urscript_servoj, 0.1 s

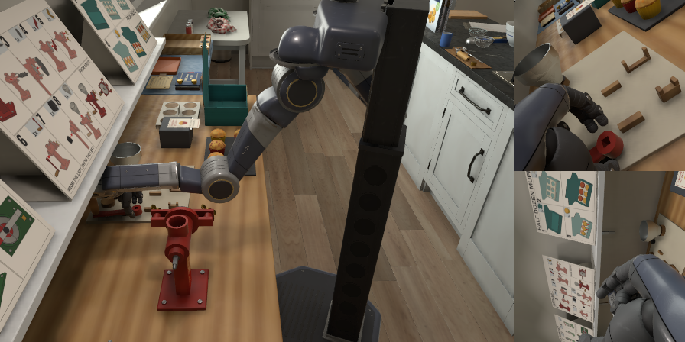R joints -8 -40 70 126 139 -94 55, 220 -216 385, 7 87 48, 90 15 -41, 29, tips 15 16 124, 15 77 125, 7 43 74, -10 40 66, -21 39 60. L joints 25 39 4 51 42 -103 -93, 510 275 41, -8 -18 -98, -30 94 -15, 40, tips 15 -19 124, 23 -75 125, 6 -74 125, -10 -40 66, -22 -39 60. Torso joints 608. Base. Camera -113 1075 781, 26 -80 -54, -95 -32 2
servoj([-0.1444, -0.7022, 1.2239, 2.2062, 2.4197, -1.6383, 0.9669]) # right
rq_move(178) # right
set_thumb([0.015, 0.016, 0.124]) # right
set_index([0.015, 0.077, 0.125]) # right
set_middle([0.007, 0.043, 0.074]) # right
set_ring([-0.010, 0.040, 0.066]) # right
set_little([-0.021, 0.039, 0.060]) # right
servoj([0.4309, 0.6892, 0.0779, 0.8875, 0.7329, -1.8045, -1.6180]) # left
rq_move(148) # left
set_thumb([0.015, -0.019, 0.124]) # left
set_index([0.023, -0.075, 0.125]) # left
set_middle([0.006, -0.074, 0.125]) # left
set_ring([-0.010, -0.040, 0.066]) # left
set_little([-0.022, -0.039, 0.060]) # left
set_torso([0.608])
set_base([0.000, 0.000, 0.0000])

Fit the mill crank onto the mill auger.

set_thumb([0.015, 0.015, 0.124]) # right
set_index([0.014, 0.077, 0.125]) # right
set_middle([0.006, 0.043, 0.074]) # right
set_ring([-0.010, 0.040, 0.065]) # right
set_little([-0.021, 0.039, 0.059]) # right
servoj([0.4291, 0.6825, 0.0767, 0.8724, 0.7314, -1.7863, -1.6317]) # left
set_thumb([0.015, -0.020, 0.124]) # left
set_index([0.023, -0.074, 0.126]) # left
set_middle([0.007, -0.074, 0.125]) # left
set_ring([-0.010, -0.041, 0.066]) # left
set_base([0.000, 0.000, -0.0003])
